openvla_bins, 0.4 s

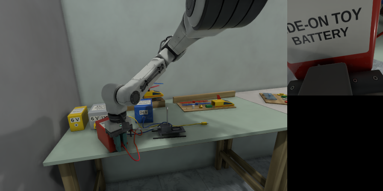R -91 209 553, 6 96 28, 78 -22 58, 16. Base. Camera 369, -6 -96 -28

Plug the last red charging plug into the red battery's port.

128 121 124 130 127 129 0 128 128 128
